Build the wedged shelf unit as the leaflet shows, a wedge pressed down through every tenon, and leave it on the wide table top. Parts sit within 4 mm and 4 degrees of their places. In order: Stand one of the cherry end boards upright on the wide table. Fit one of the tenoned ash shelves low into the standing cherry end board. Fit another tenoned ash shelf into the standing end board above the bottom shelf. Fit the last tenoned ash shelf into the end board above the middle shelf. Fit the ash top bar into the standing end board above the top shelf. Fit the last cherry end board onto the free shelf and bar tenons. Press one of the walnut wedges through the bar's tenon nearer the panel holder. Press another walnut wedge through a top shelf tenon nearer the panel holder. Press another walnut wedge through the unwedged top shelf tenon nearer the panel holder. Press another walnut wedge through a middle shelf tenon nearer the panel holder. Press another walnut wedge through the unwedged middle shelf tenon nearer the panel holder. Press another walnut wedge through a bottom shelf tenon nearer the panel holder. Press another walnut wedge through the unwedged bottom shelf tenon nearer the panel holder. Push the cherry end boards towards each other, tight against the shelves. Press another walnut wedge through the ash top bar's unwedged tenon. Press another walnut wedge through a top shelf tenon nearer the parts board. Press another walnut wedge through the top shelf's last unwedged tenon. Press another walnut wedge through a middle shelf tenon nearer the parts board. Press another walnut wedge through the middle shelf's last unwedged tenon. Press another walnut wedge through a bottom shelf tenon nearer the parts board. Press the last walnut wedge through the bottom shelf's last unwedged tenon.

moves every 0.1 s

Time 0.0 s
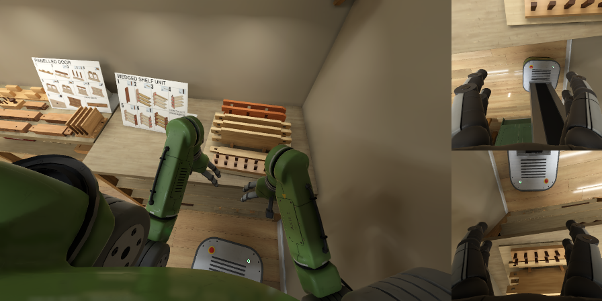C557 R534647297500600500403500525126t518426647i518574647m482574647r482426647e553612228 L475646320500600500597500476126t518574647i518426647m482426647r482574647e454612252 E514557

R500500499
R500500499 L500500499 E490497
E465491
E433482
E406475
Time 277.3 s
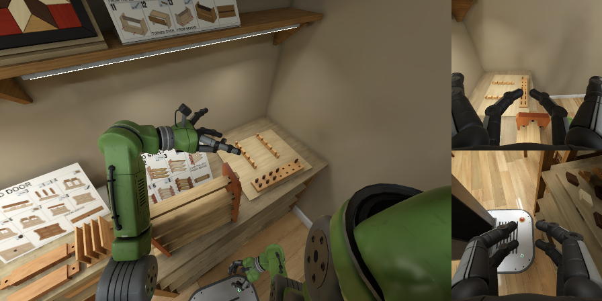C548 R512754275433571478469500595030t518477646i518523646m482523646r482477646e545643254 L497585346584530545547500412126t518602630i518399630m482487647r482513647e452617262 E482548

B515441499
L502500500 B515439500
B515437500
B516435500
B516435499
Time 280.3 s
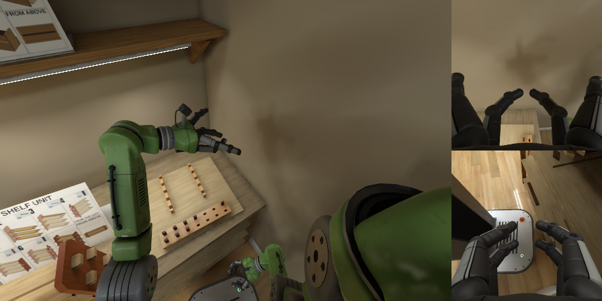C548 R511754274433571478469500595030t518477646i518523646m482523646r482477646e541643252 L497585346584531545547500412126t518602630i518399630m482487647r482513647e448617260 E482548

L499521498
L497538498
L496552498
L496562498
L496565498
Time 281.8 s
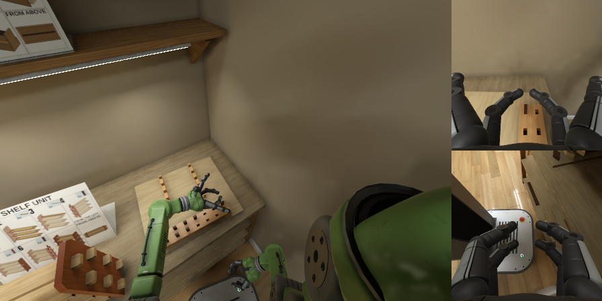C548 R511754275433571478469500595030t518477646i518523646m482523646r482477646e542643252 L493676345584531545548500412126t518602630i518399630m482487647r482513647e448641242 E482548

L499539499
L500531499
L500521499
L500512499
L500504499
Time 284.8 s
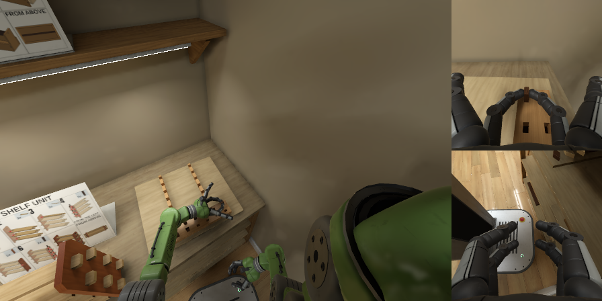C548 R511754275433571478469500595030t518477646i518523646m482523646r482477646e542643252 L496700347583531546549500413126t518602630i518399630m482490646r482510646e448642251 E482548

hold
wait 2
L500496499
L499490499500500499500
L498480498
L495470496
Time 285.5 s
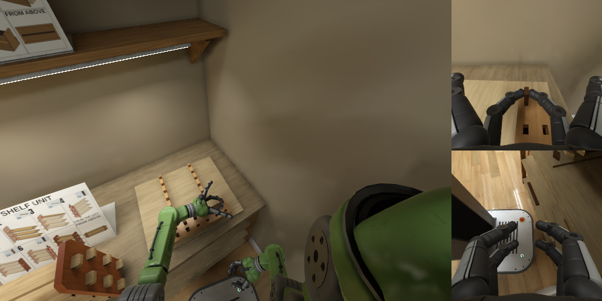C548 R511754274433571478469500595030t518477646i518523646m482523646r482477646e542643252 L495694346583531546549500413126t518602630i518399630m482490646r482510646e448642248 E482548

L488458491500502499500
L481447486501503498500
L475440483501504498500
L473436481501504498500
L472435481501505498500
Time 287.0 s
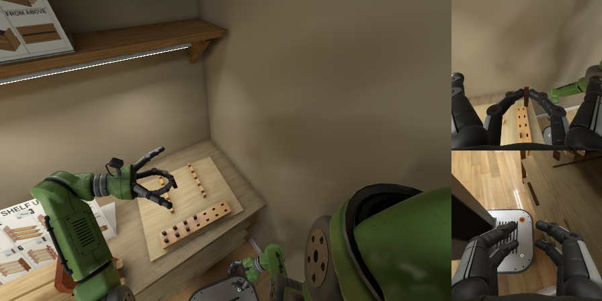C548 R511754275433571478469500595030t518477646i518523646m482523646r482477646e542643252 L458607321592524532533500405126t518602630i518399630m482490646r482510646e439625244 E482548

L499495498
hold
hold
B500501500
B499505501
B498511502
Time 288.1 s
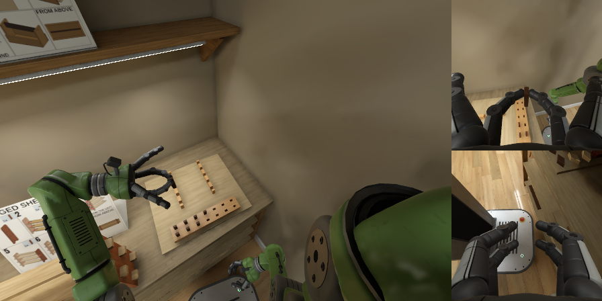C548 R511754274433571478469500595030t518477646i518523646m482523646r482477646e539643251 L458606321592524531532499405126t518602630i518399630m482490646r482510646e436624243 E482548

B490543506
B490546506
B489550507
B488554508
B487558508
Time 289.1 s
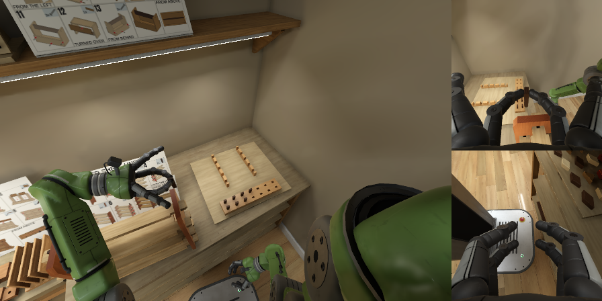C548 R511754275433571478469500595030t518477646i518523646m482523646r482477646e542643252 L458606321592524531532499405126t518602630i518399630m482490646r482510646e439624244 E482548

B485567510
B485566509
B485566509
B485565509
B486563509
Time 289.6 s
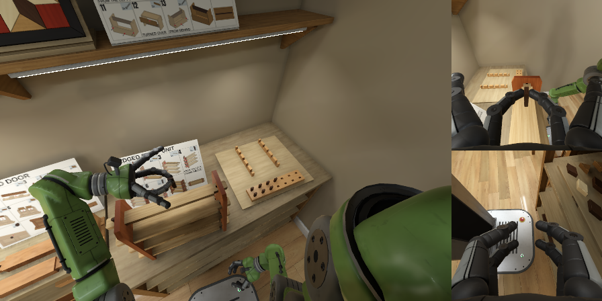C548 R511754275433571478469500595030t518477646i518523646m482523646r482477646e542643252 L458606321592524531532499405126t518602630i518399630m482490646r482510646e439624244 E482548

B487560509
B487558508
B488556508
B489552507
B489548507
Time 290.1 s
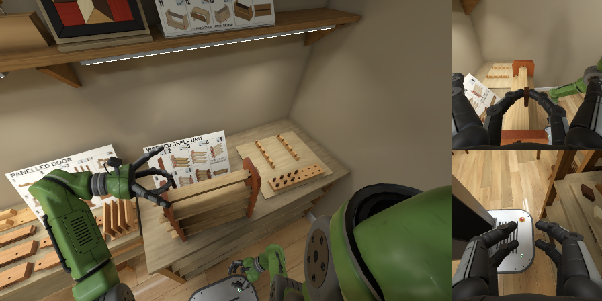C548 R511754275433571478469500595030t518477646i518523646m482523646r482477646e542643252 L458606321592524531532499405126t518602630i518399630m482490646r482510646e439624245 E482548

B490543506
B491539506
B493534505
B494529504
B495524503
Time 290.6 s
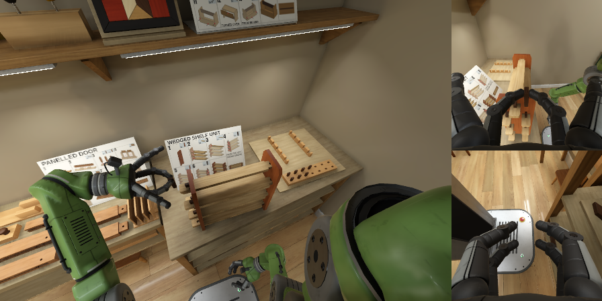C548 R512754275433571478469500595030t518477646i518523646m482523646r482477646e542643252 L458606321592524531532500405126t518602630i518399630m482490646r482510646e439624245 E482548

B496518502
B497513502
B499507501
hold
hold
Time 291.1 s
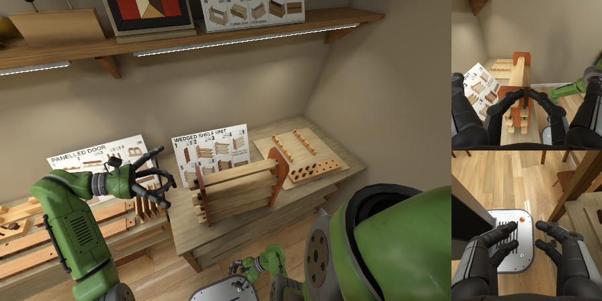C548 R512754275433571478469500595030t518477646i518523646m482523646r482477646e543643253 L458606321592524531532500405126t518602630i518399630m482490646r482510646e439624245 E482548

hold
hold
hold
hold
L500511498
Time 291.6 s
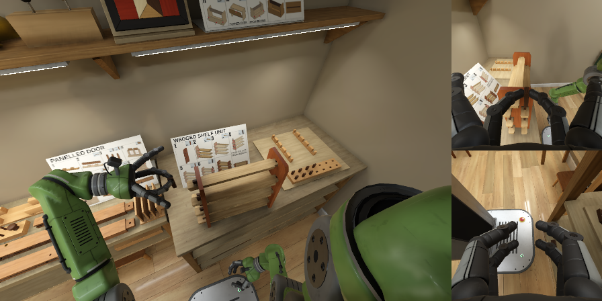C548 R511754275433571478469500595030t518477646i518523646m482523646r482477646e542643252 L458606321592524531532499405126t518602630i518399630m482490646r482510646e439624244 E482548

L501526499501500499500
L503544500501500497500
L503558501501500496500
L503565500501500497500
L502567500501500497500
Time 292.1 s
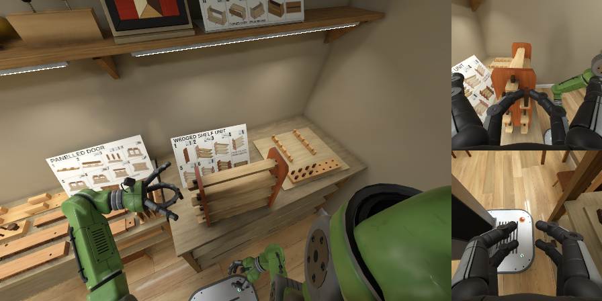C548 R511754275433571478469500595030t518477646i518523646m482523646r482477646e542643252 L459627322593519531531499405126t518602630i518399630m482490646r482510646e442632239 E482548

L502567500502500497500
L502567500502499497500
L503567500501499497500
L503567500501500497500
L504564500501500498500
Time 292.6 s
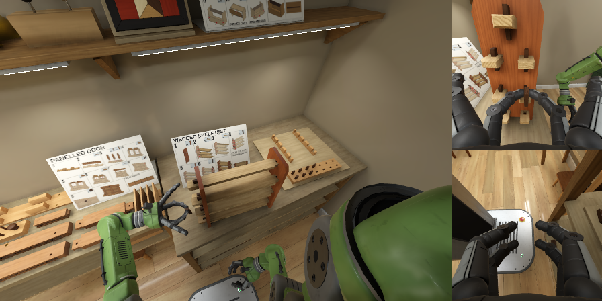C548 R511754275433571478469500595030t518477646i518523646m482523646r482477646e542643252 L460663322594511531531500405126t518602630i518399630m482490646r482510646e441639241 E482548

L506558501501499498500
L511542503501499499500
L517525505
L518512505
L517505504
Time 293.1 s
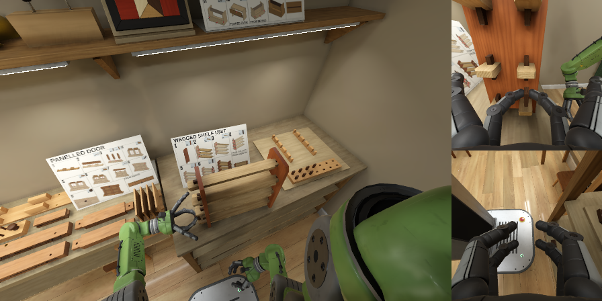C548 R511754274433571478469500595030t518477646i518523646m482523646r482477646e542643252 L467687324595507531531500405126t518602630i518399630m482490646r482510646e439642247 E482548

L512501502
L507500501
hold
L501499500
hold
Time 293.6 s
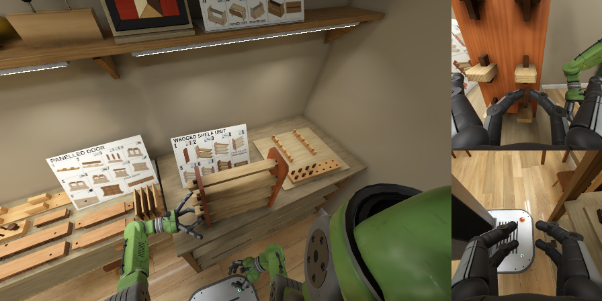C548 R511754275433571478469500595030t518477646i518523646m482523646r482477646e542643252 L470688325595508531531500405126t518602630i518399630m482490646r482510646e440642247 E482548

hold
L501501500
L502502501
L503502501500500502500
L503503501499500504500
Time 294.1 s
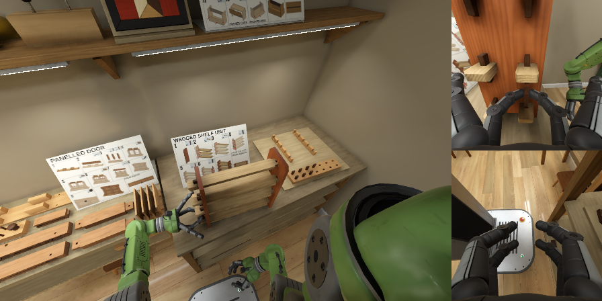C548 R511754274433571478469500595030t518477646i518523646m482523646r482477646e542643252 L471689326594510531531501405126t518602630i518399630m482490646r482510646e440642247 E482548

L504504501499500504500
L504504501499500504500
L504504500498500505500
L503504500498500505500
L503503500499500505500
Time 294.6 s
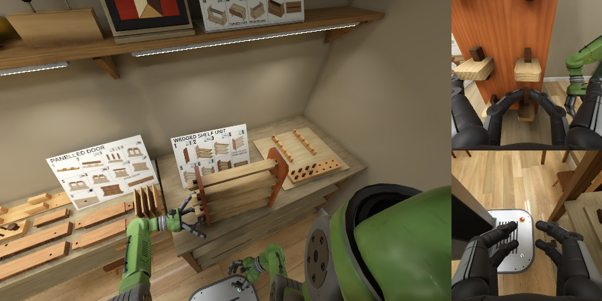C548 R511754275433571478469500595030t518477646i518523646m482523646r482477646e542643252 L473691327593519531531500405126t518602630i518399630m482490646r482510646e442642246 E482548

L503502500499500504500
hold
Li500501501
Li500505505
hold
hold
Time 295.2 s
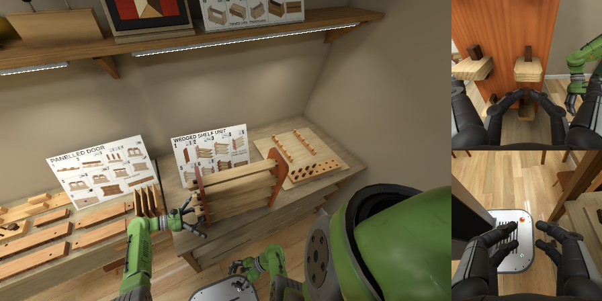C548 R511754274433571478469500595030t518477646i518523646m482523646r482477646e542643252 L473692327593522531532500405126t518602630i518399630m482490646r482510646e442642245 E482548

hold
L502500499500500502500
L503500499500500503500
L503500499500501504500
L503501500500501505500
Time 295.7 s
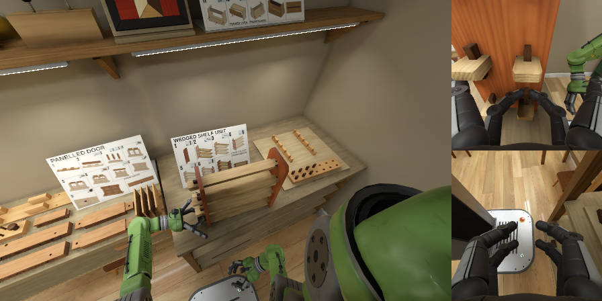C548 R511754274433571478469500595030t518477646i518523646m482523646r482477646e542643252 L474693327592525530531500405126t518602630i518402633m482490646r482510646e443642244 E482548

L502503500
L502505499
L501507499i500496496
L501508499i500496496
L501507499501500499500
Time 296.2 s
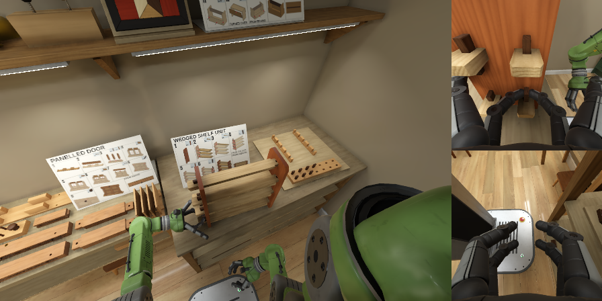C548 R511754275433571478469500595030t518477646i518523646m482523646r482477646e542643252 L474696327591527530531501405126t518602630i518401632m482490646r482510646e443642245 E482548

L501507499
L500506499
L500503500
hold
hold
hold
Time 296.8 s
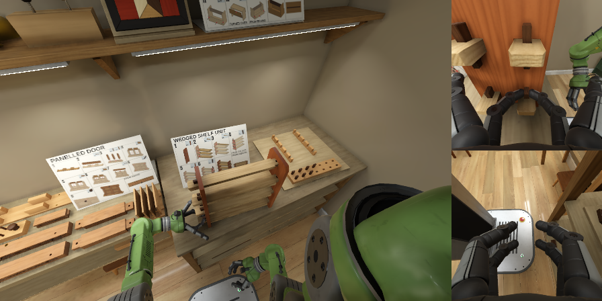C548 R511754275433571478469500595030t518477646i518523646m482523646r482477646e542643252 L474698327592526530531502405126t518602630i518399630m482490646r482510646e442642247 E482548

Lm500496500r500504500
L500500499500500499500m500493500r500507500
Lm500492499r500508499
hold
Lm500500501r500500501
Lm500503501r500497501
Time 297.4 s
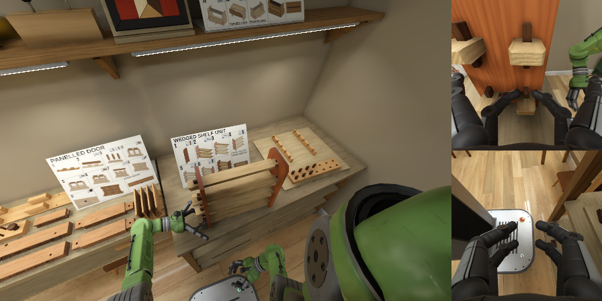C548 R511754275433571478469500595030t518477646i518523646m482523646r482477646e542643252 L474698327592525530531501405126t518602630i518399630m482483645r482517645e442642247 E482548

Lm500504501r500496501
hold
Lm500502500
Lt500499500
hold
hold
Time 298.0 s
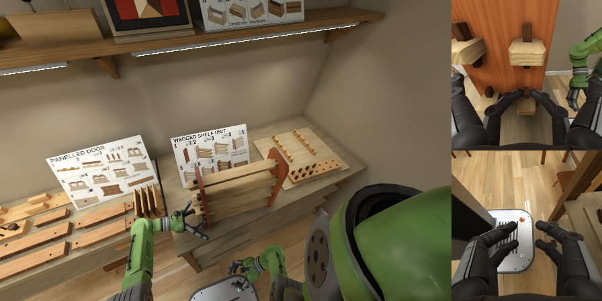C548 R511754275433571478469500595030t518477646i518523646m482523646r482477646e542643252 L474698327592525530531501405126t518601630i518399630m482487646r482514646e442642247 E482548

R508495506500501501500 L497499498
R518489514500503502500 L491498496t500499501
R531480525500505503500 L481495494500499501500
R541473533500506504500 L473491492500498501500
R548469539501507505500 L473479491499495502500
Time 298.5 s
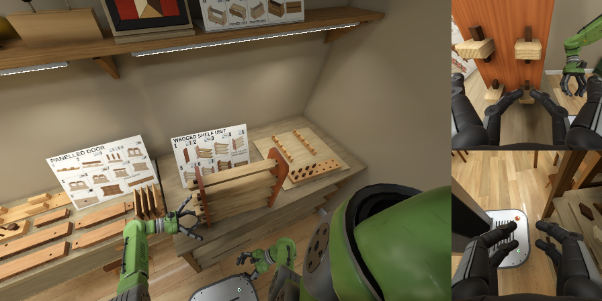C548 R523746285428568483476499597030t518477646i518523646m482523646r482477646e543641257 L467696325591526532533502406126t518600631i518399630m482487646r482513646e441642245 E482548

R550468541500508505500 L479466492498491503500t500501500
R551466541500508505500 L491450490498489503500
R549465541500508505500 L501439488499489502500t500502499
R547464542500508506500 L505436486499490501500
R545463543500509506500 L506441486500493499500
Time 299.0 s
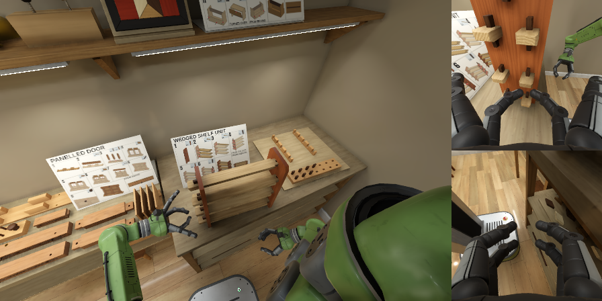C548 R549727308420560495491496600030t518477646i518523646m482523646r482477646e559636273 L461670320582532547550501413126t518602630i518399630m482487646r482513646e451639226 E482548

R543461544501510506500e535486526 L505457489501496499500
R540460544501510507500e532489523 L503473493500498499500e505496492
R536458545501510507500 L501487497500499498500
R532455545500511507500
R527452545500512508500 L500499499
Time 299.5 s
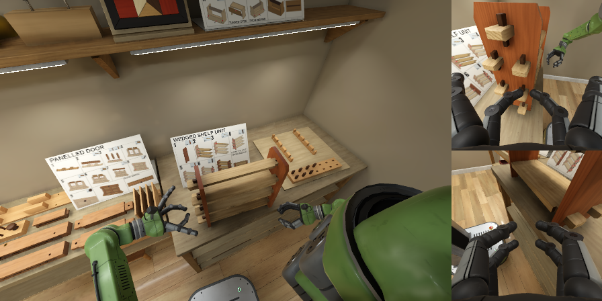C548 R570704333414550512511496599030t518477646i518523646m482523646r482477646e576626286 L463656317580531551554500416126t518602630i518399630m482487646r482513646e454635220 E482548

R522450545501513508500
R516448545502513508500
R509446543501513509500
R503446541501514509500
R499449538501513508500
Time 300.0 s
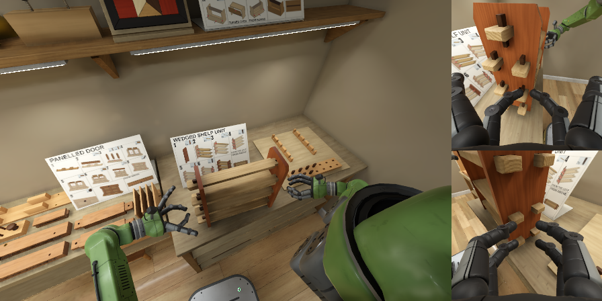C548 R578676358413537533535498594030t518477646i518523646m482523646r482477646e582614292 L463656317580531551554500416126t518602630i518399630m482487646r482513646e454635220 E482548

R497460528501510507500
R497474517501507505500
R498488508
hold
hold
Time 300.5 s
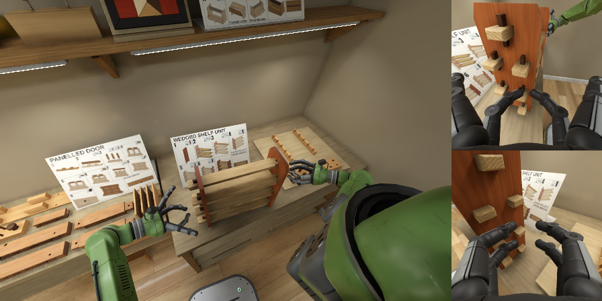C548 R577663368415531543545500589030t518477646i518523646m482523646r482477646e580611293 L463656317580531551554500416126t518602630i518399630m482487646r482513646e454635220 E482548

hold
hold
hold
R499499498 L499500498
R498498497 L498500498
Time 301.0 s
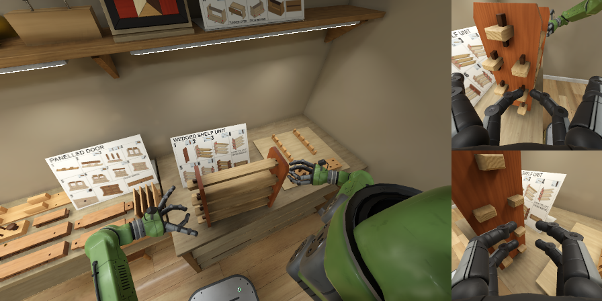C548 R577664367415531543545500589030t518477646i518523646m482523646r482477646e580611292 L463656317580531551554500416126t518602630i518399630m482487646r482513646e454635220 E482548

hold
hold
hold
R499501499 L500501498
R499506499e499509499 L500506498e500507499
R499513499e499517499 L499514499e500515500
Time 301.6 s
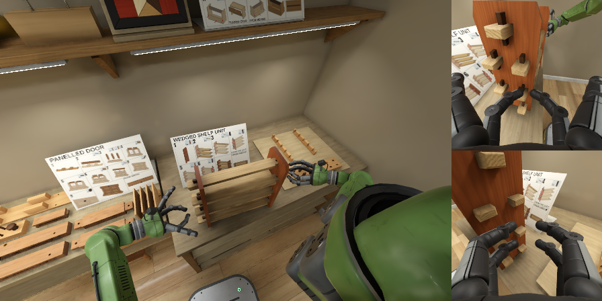C548 R577664367415531543545500589030t518477646i518523646m482523646r482477646e579612292 L463657316580531551554500416126t518602630i518399630m482487646r482513646e454635220 E482548

R499520498e500522499 L499521499e500521500
R500525499e501524500 L499525499e500523500
R500526499e501524501 L499526499e500523500
R500522499e500522500 L499523499e500522500
R499520499e500522499 L499522498e500522499
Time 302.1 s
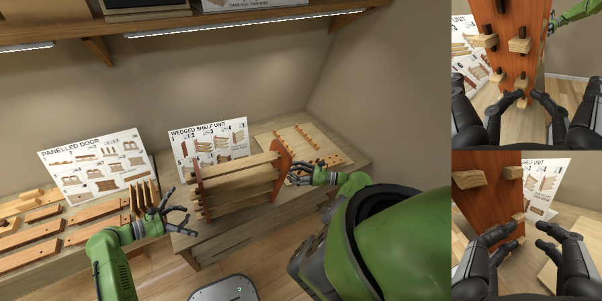C548 R577665367415531543545500589030t518477646i518523646m482523646r482477646e579612292 L462658317580531551554500416126t518602630i518399630m482487646r482513646e454636220 E482548

R499520499e499522499 L500521498e500522499
R499521498e500522500 L500521498e500522499
R499519498e500521499 L499519499e500522500
R499513499e499518499 L499514499e500519500
Le500511500
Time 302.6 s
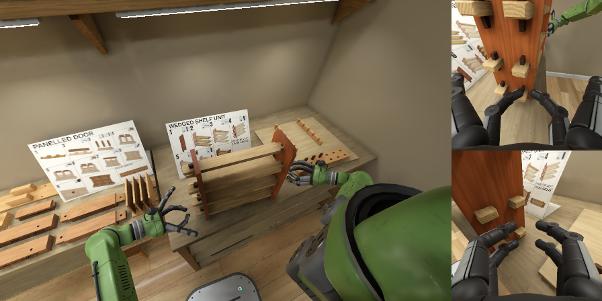C548 R577664367415531543545500589030t518477646i518523646m482523646r482477646e579612292 L462657316580531551554500416126t518602630i518399630m482487646r482513646e454636220 E482548

hold
hold
hold
R500500499
R500500498t500502500i500498500m500499500r500502500 L499501500
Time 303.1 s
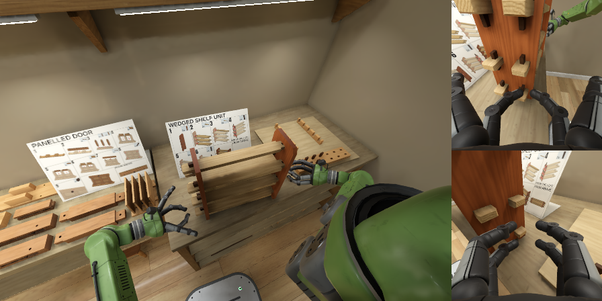C548 R577663367415531543545500589030t518477646i518523646m482523646r482477646e579612292 L462656317580531551554500416126t518602630i518399630m482487646r482513646e454636220 E482548

R502501492t500504500i500496500m500496500r500504500 L497504506
R504503485i500496500e498509491 L495508514e496501505
R502507481t500504500i500496500r500504500e495514487 L494513524e487503520
R498509482501500501500t500504500i500496500m500496500r500504500e497508493 L494516531e484506526
R488510492i500496500r500504500 L501514529
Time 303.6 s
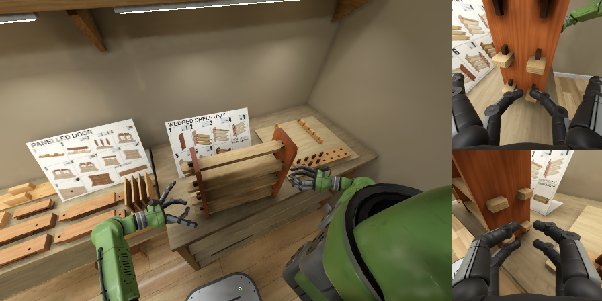C548 R578666361415530543545500589019t518482646i518518646m482519646r482482646e578615288 L460661327580531551554500416126t518602630i518399630m482487646r482513646e449636229 E482548

R479510501500500500500t500504500i500496500m500496500r500504500 L511509521
R475509506t500504500i500496500m500496500r500504500 L518504513
R477507506i500496500r500504500 L520500507
R484505504t500504500i500496500m500496500r500504500 L516500503
R490503503i500495500r500504500 L510500501
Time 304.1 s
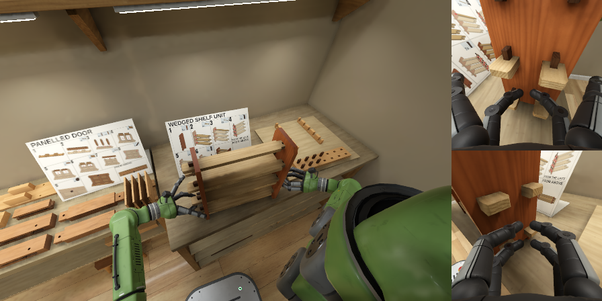C548 R567670363415530543545500589008t518488646i518512646m482513646r482487646e572618286 L469663334580531551554500416126t518602630i518399630m482487646r482513646e448637231 E482548

Rt500504500i500495500m500496500r500504500
Rt500504500i500495500m500496500r500504500 L501499500501500500500
Ri500495500r500504500
Rt500504500i500496500m500496500r500504500
Rt500504500m500496500r500504500 L499500498
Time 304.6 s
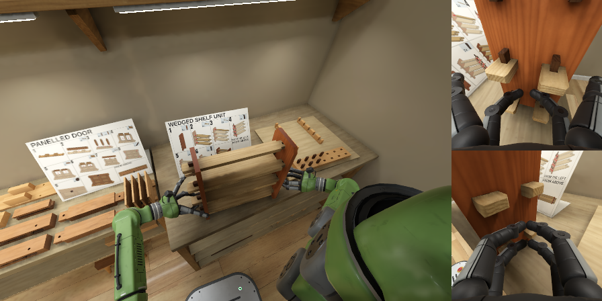C548 R566671363415530543545500589000t518492646i518507647m482509646r482492646e571618286 L470663335580531551554501416126t518602630i518399630m482487646r482513646e448638231 E482548

hold
Rt500502499i500495498m500498499r500503499
Rt500504498i500492497m500495498r500506497
hold
Rm500495498
R500499499
hold
R498499499t500504498r500505498 L500499499
R495499498 L501499499
R493499496t500503498i500494497e492505494 L502499499
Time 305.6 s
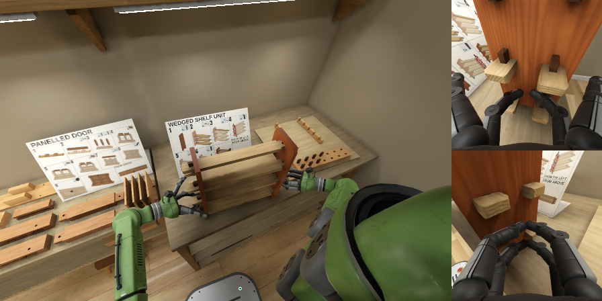C548 R565671363415530543545500589000t518493647i518506647m482507646r482495646e570618286 L470663334580531551554501416126t518602630i518399630m482487646r482513646e448637231 E482548

R490499495e490508491 L504499500
R488499495e489506491 L504499500499500499500
R489498496e491503493 L503498500r500500501
R489499496 Lr500501502
R488500496t500502499i500494497m500496498
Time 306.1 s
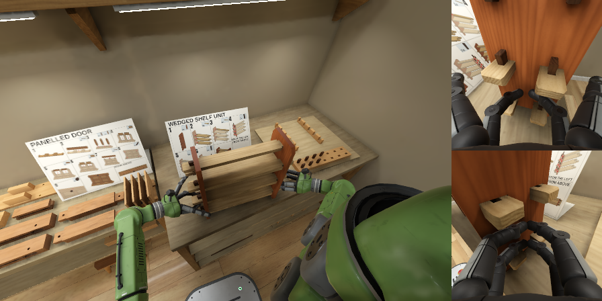C548 R560670362415530543546500589000t518495645i518507647m482507646r482495646e566620282 L472662335580531551554499416126t518602630i518399630m482487646r482511645e448637231 E482548

R489500495i500494497 Lr500503503
R490500496t500499500 Lr500505503
R492500497r500504498 L500500499r500508503
Lr500510503
Rt501500500i500489496m500492497r500508496 Lr500513503
R496500498t501508495i500477487m500480489r500520488
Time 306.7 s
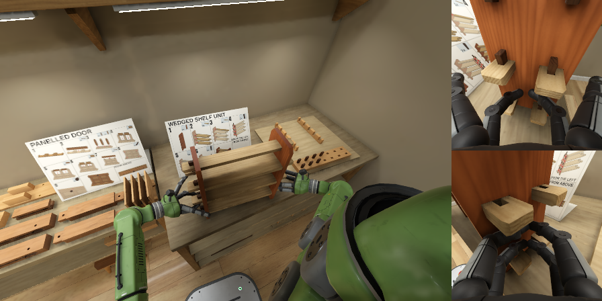C548 R558670360415530543546500589000t518497644i518508647m482507646r482495646e563621280 L472662335580531551554500416126t518602630i518399630m482487646r482511646e448637231 E482548

Rt501517488i500465476m500467478r500533477 Lr500513503
R498500499500500499500t500510493i500473484m500477486r500524485 L499500498r500514503
R502499500t500503498i500484492m500487493r500514493 L496499497r500514503
R509498499t500512493i500472483m500475484r500525484 L488499495501500500500r500512503
R518496499t500521486i500462472m500465474r500535473 L477498492r500504502
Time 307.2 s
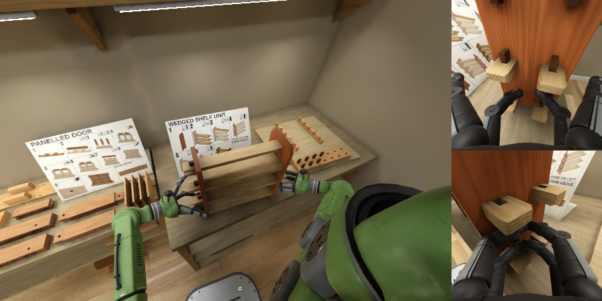C548 R558670361415531543545500589000t518496643i518506646m482506645r482496645e565620281 L470662334580531551554500416126t518602630i518399630m482487646r482522648e448637231 E482548

R527493497500501499500t500523486i500462472m500464474 L468501486500500501500r500493499
R533489494t500495503i500500501m500499502r500499502e517496504 L462510479499499502500r500489498e499498500
R532485492t500495504e516496503 L460522471499499503500r500490497
R527481493t500497503e514492503 L462534464499499504500t500499500
R518482494i500498500e510491502 L464543460498498505500
